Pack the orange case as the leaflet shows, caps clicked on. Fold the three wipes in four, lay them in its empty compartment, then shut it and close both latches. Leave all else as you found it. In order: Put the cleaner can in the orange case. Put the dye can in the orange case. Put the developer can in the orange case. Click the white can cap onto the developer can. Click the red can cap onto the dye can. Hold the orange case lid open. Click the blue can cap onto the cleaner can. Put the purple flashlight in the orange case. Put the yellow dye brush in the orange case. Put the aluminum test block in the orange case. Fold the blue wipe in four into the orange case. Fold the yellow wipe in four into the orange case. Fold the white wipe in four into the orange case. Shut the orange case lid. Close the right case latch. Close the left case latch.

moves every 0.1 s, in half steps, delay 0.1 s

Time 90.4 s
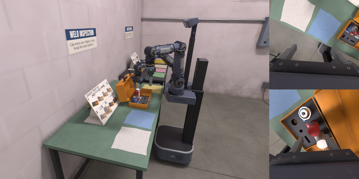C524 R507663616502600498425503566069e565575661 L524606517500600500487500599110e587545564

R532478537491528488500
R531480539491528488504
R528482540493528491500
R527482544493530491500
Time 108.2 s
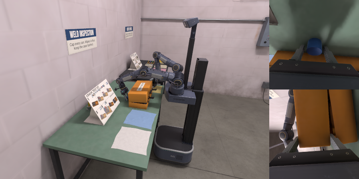C524 R546672674443503418509600498095e572597747 L481700630540591487526502597061e522611612

hold
L503498499500500500497
L503498499500500500496
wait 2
L502498501500500500497
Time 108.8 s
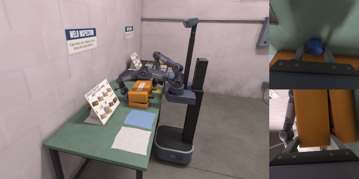C524 R546672674443503418509600498095e572597747 L481700630541591487526502597057e522611611

hold
L503500499500500500497
hold
L503498499500500500497
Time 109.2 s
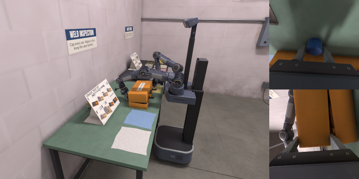C524 R546672674443503418509600498095e572597747 L481700630541590487526502597051e522611612

hold
L503498499499500502497
hold
L501498498500500500497
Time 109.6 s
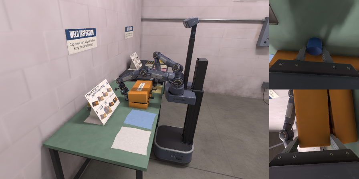C524 R546672674443503418509600498095e572597747 L481700630540591487526503597045e522611612

hold
hold
hold
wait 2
L500486500502500501500
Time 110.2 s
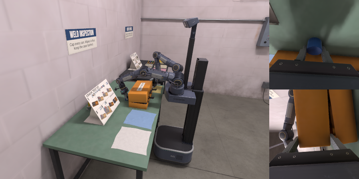C524 R546672674443503418509600498095e572597747 L481700630540591487526503597043e522611611

L499472502501500503500
L497464501
L496464501501500503500
L496462501
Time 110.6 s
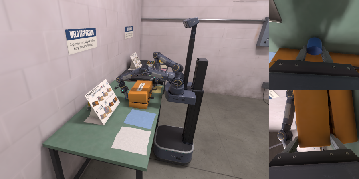C524 R546672674443503418509600498095e572597747 L480695630539591487525502597043e523607611

L497460501501500503500
L500460500
L499456497501500503500
L499452497502500507500
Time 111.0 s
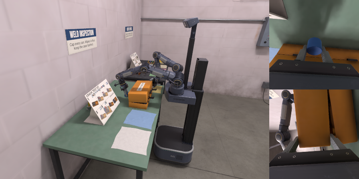C524 R546672674443503418509600498095e572597747 L479687631538592488525502597043e524602610

L499450497502500511500
L498442495504500514500
L499442491504500512500
L502444484504500512500
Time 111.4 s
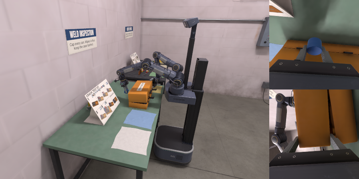C524 R546672674443503418509600498095e572597747 L479676630531595490525502597043e528590608

L502448477504498512500
L505450468503488510500
L507454458501478504500
L508458448499472502500
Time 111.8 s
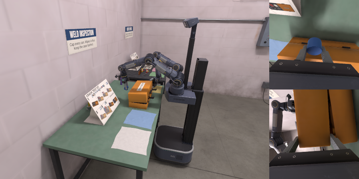C524 R546672674443503418509600498095e572597747 L479665625523597494522501598043e533578602

L509462444502470501500
L511464440501472503500
L511466440499472502500
L511470440499472502500
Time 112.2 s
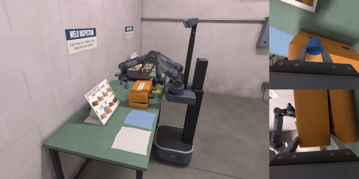C524 R546672674443503418509600498095e572597747 L481656613522598499500501600043e538570594

L511476440500472500500
L512482443501470498500
R497498501499500497500 L513486445504470495500
R492486504498500489500 L513490445505470493500
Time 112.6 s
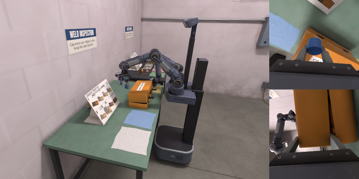C524 R546672674443503418509600498095e572597747 L483651601521598504478501598043e542565586

R485472505495500479500 L512494447505470491500
R481466506494502475500 L512496447505470491500
R479466505494502475500 L512498449503470492500
R478466507492500474500 L512498449503468492500
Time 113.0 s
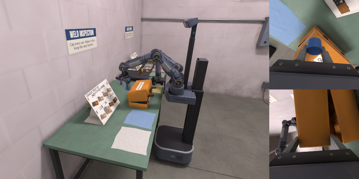C524 R544667674444507417521598494095e574588745 L485650589525596513457499590043e544565580

R476468507494500475500 L512498449505470493500
R476470508494502475500 L512498449505470493500
R474470508493502476500 L512498449505470493500
R473472510494500475500 L510498448505470493500
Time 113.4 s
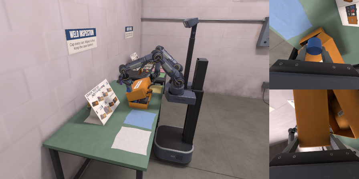C524 R540661675446513417537592490095e578576740 L487650579526594521439500579043e545566574

R471472509493500476500 L510498448503470492500
R471474509493502476500e512466472 L509498450503470492500
R469476510494502475500 L510498453505472493500
R469478510493502476500 L508498471504482495500
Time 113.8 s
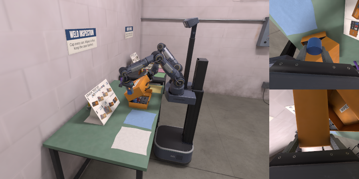C524 R533655677449519416555582486095e582568734 L489650566526592531420502561043e545568568

R469478510493500476500
R466480511493500476500
R467482509493500476500
R466484511495502477500 L502498501
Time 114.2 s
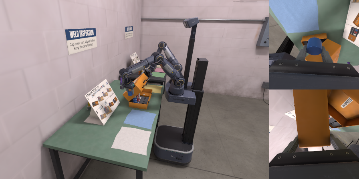C524 R527650678453524415568571482095e584563730 L490650563525590535416503554043e545568566

R466486511495502477500
R466486511493500476500
R464488511493500476500
R466490511493500478500
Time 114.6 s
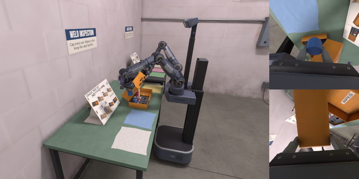C524 R519647681458529414581554479095e583562727 L490650563525590534416503554043e545568566

R466492511493500478500
R466494511495500479500
R464496511495502477500
R464496511493502476500
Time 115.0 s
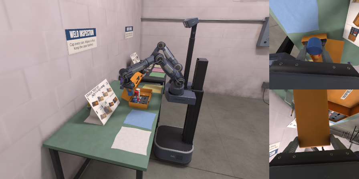C524 R511645683464532412590538477095e579564725 L490650563525590534416503554043e545568566

R466498511493500478500
R466500511493500478500
R467502509495502479500
R467502509495502479500
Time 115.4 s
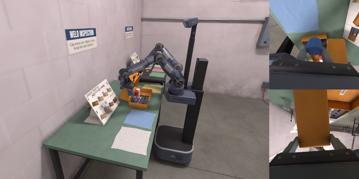C524 R503645685471534411595519476095e573568724 L490650563525590534416503554043e545568566

R466504511493502478500
R466506511493502478500
R466508511493502478500
R469508510493502478500
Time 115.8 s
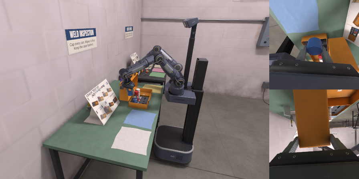C524 R495646687477535409597500475095e567575723 L490650563525590534416503554043e545568566

R469510510495502479500
R469512510495502479500
R471512511494502481500
R483506507496502488500
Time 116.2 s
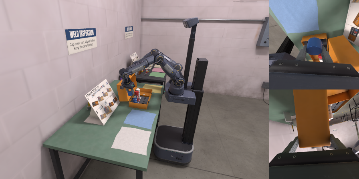C524 R488649689483534408595481476095e560585722 L490650563525591534416503554043e545568566

hold
hold
R502496501
hold
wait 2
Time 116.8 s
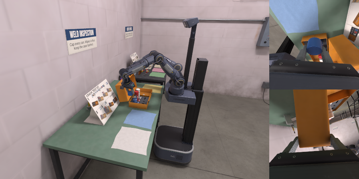C524 R486651689485534407594475476095e558589722 L490650563525590534416503554043e545568566

L503500503
hold
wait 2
R501496503499500502515 L508504520
L514510539
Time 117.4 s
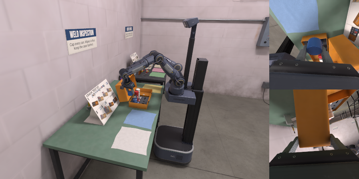C524 R485651689485534407594475476095e558589722 L490650563525590534416503554043e545568566

L517510547
R503498503 L517510547
R504498508 L518512545
R506496513 L517512547
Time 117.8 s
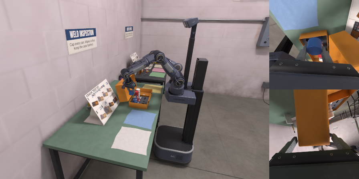C524 R485650690485533407594476476110e558589722 L493652572525591534416503554043e547565569

R507494522 L517512547
R507490528 L516512544
R507488534 L516512544
R508486537e501506509 L516512544
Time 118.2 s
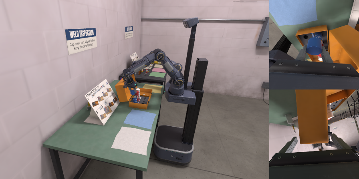C524 R486649694485533407594476476110e559589724 L496656582525591534416503554043e549563572

R506488536501502498500 L515512541
R505490534503500499497 L514514539
R503494533508494507500 L513514534
R504498531518490515500 L513514530
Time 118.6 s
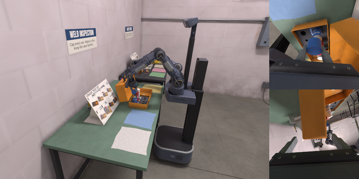C524 R487646702485534407594475475110e559590727 L499659591525591534416503554043e549561574

R501502528521490518500 L512516526
R500502523523490519497 L509518522
R500506523523488519500 L509518522
R498504525523488519497 L508516520
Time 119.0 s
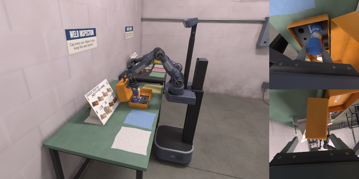C524 R486647708486545412598490480104e559590727 L501663597525590534416503554043e549561576

R498506525523490519500 L506508513
R498506525523490519497
R498504525523488519500
R496504522523488519497
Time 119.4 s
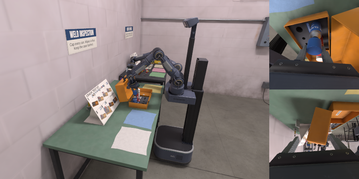C524 R485649714486558420599507488098e560589726 L502665600525591534416503554043e548562577

R496504522523490519500
R498504525523490519497
R497504527523490519500
R498504525523490519497
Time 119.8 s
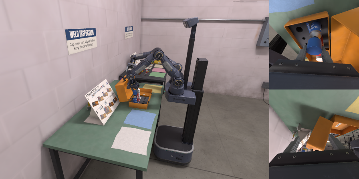C524 R484650719483569429597523499092e560586725 L502665600525590534416503554043e548562577

R498504525523488519500
R496504524524488517497
R495504526524490517500
R496504524521490518497
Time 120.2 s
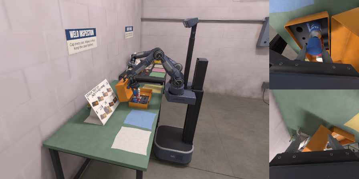C524 R483651724479577439593534511086e561583723 L502665600525590534416503554043e548562577

R494504523521490518500
R490508522523490519497
R489510519524486515500
R490514518524482511497e486510485
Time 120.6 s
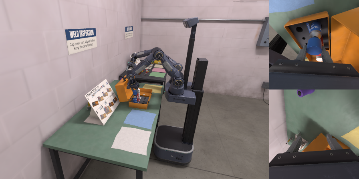C524 R481653730471583452585545527080e563579722 L502665600525590534416503554043e548562577

R486516516526480511500
R482516515526480511497
R482516515526480511500
R483518513526480511497
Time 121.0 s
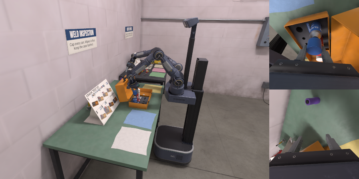C524 R478656733470588462577545544074e561581719 L502665600525590534416503554043e548562577

R483518513526480511500
R482518515524480511497
R482518515526480511500
R482518515526480511497
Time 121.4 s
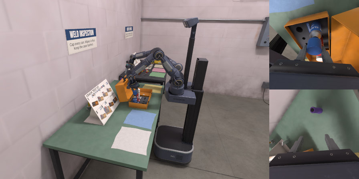C524 R473661737467592476563540566068e559583716 L502665600525590534416503554043e548562577

R482516515526480511500
R480516514526480511497
R481516512523482512500
R480518514525480513497
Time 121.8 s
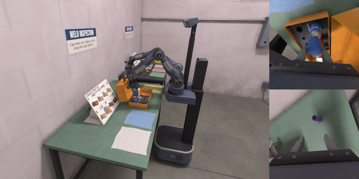C524 R468664740463592487551532580062e557584714 L502665600525590534416503554043e548562577

R482516515526480511500
R482514515524480511497
R480516514526480511500
R480516514526482511497
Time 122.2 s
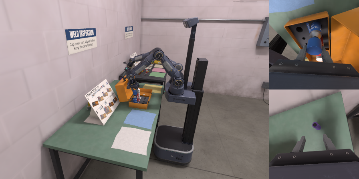C524 R463668743455589499533518593056e556586713 L502665600525590534416503554043e548562577

R481514512526480511500
R483512513524482511497
R491508507514490507500
hold
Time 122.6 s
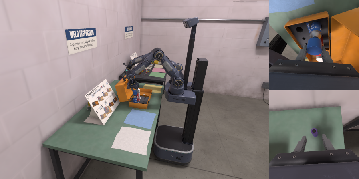C524 R458672746447584509518501598050e554588712 L502665600525590534416503554043e548562577

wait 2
R502498501
hold
L502502501500494500500
L502506501500482500500
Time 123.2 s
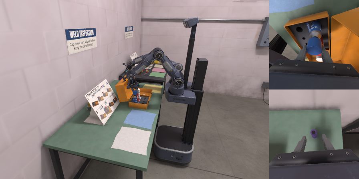C524 R458673746446584510517500599050e554588712 L502665600525590534416503554043e548562577

L500508500500474500500
L499508502499472502500
L499508502499472502500
L499508502500472500500
